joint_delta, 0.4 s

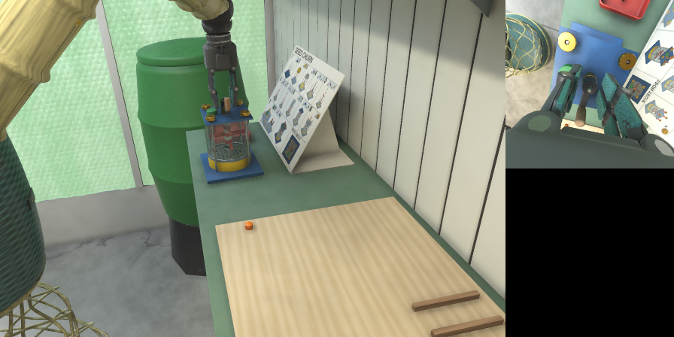R joints 136 7 55 90 -41 -70 -25, 702 131 208, 0 0 -100, 99 -10 0, 35. Torso joints 526. Base. Camera 445 -900 555, 26 84 -47, 94 -33 -6

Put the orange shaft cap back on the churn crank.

R514506516479511463491500 B500500500
